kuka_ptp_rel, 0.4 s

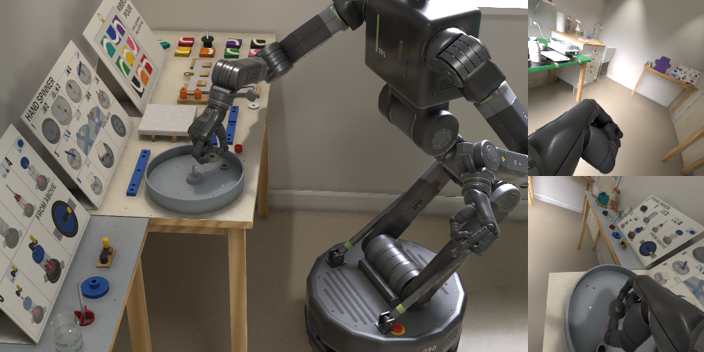R joints 54 16 -46 84 39 -74 27, 575 -22 75, -6 15 -99, 93 36 0, 17, tips 17 25 106, 17 69 107, 6 45 63, -10 42 56, -22 42 51. L joints -32 33 52 133 10 -72 111, 289 607 165, 80 19 -57, 23 -97 0, 0, tips 21 -44 81, 17 -48 124, 6 -44 74, -10 -41 66, -22 -39 60. Torso joints 281. Base. Camera 1117 1516 1162, -33 -75 -57, -91 41 0

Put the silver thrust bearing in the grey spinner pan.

R: PTP_REL {A1 0.93, A2 0.38, A3 0.71, A4 -2.74, A5 1.64, A6 1.17, A7 -2.71}
R: GRIP(1.5)
